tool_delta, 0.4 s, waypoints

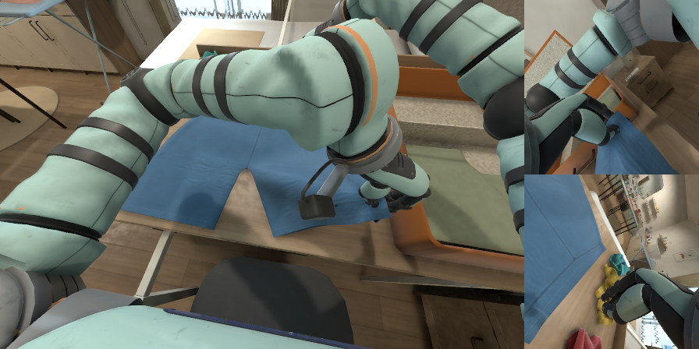R 130 271 506, 12 94 33, -94 0 35, 0, tips 11 34 102, 20 48 107, 3 45 105. L 159 251 92, 12 99 -2, -98 12 16, 0, tips 12 -40 101, 18 -50 105, 2 -49 104. Base. Head 9 49. Camera 420, -3 87 50, 100 3 0

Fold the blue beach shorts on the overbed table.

R509495513499504499521t500488501i499509500m500510500 L500500500t506471481i498526486m502511494
